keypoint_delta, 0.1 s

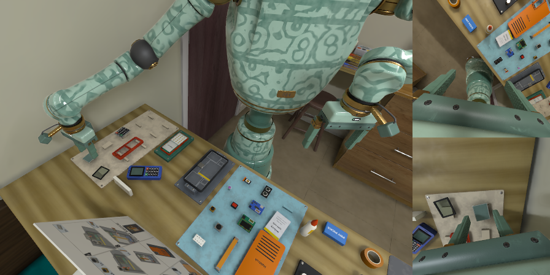R -380 618 488, 1 100 0, -88 1 47, 51. L 352 397 377, 0 100 0, -100 0 -3, 110. Base. Camera 1483, 5 72 69, 100 -7 0

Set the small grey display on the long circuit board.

R501503500500501500500501500 L500500500
